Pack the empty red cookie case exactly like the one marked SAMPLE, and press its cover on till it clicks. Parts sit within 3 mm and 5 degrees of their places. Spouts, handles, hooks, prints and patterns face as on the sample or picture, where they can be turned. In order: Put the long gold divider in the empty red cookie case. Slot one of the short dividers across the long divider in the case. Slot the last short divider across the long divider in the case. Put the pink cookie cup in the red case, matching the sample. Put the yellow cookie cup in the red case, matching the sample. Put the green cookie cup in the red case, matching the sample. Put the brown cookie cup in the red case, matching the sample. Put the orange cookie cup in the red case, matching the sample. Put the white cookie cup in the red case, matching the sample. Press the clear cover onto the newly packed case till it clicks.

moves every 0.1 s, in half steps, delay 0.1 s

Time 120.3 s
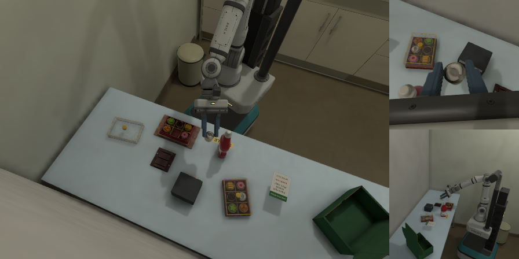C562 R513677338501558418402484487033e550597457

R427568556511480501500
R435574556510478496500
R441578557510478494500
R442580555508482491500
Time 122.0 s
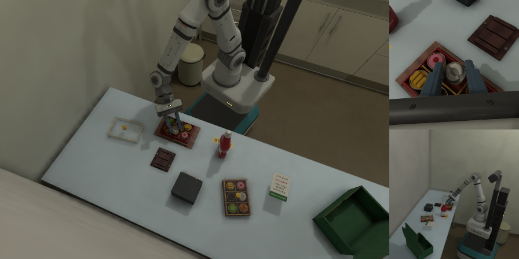C562 R485717363527566430406502465033e518606437

R500520500
R500518500
R500514500
hold
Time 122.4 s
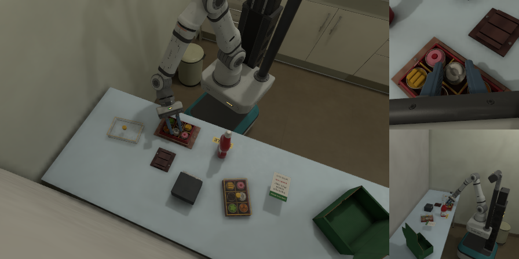C562 R485721363527567430406502466033e516608436

hold
R500500500
hold
R500500500500500500506
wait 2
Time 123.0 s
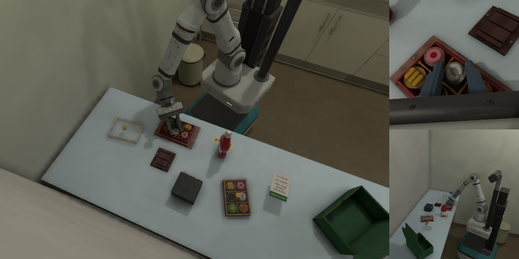C562 R485722363527567430406502466033e516608436

hold
hold
hold
R498482501
R491464502
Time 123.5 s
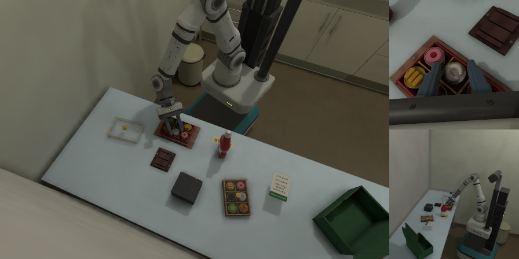C562 R485722363527567430406502466039e516607436

R460460506498504501500
R423468509498508501500
R400478513500512500500
R393484514500514500500
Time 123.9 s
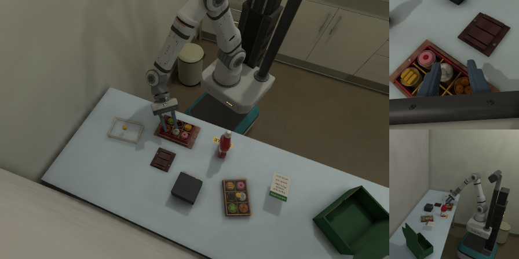C562 R474714364524566429405501469039e514607439

R390490513499516498500
R388492515497516500500
R388492515498516501500
R390492513500516500500
